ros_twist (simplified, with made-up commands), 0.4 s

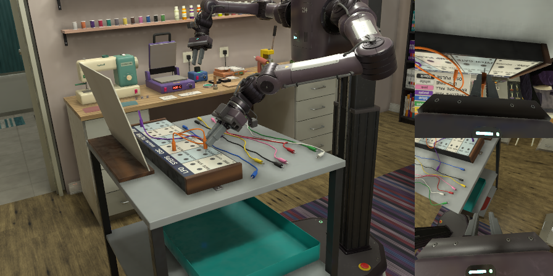R 452 -432 207, 33 45 -83, 70 -71 -11, 22. L 582 313 85, 76 20 -62, -26 97 0, 10. Base. Camera 817 1404 491, -20 -92 -33, -97 23 -6

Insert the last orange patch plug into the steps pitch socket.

right_twist: {linear: {x: 0.000, y: 0.000, z: 0.000}, angular: {x: 0.00, y: 0.00, z: 0.00}}
right_gripper: {position: 0.022}
left_twist: {linear: {x: 0.005, y: -0.003, z: -0.001}, angular: {x: 0.00, y: 0.00, z: 0.00}}
left_gripper: {position: 0.000}
cmd_vel: {linear: {x: 0.000, y: 0.000}, angular: {z: 0.000}}
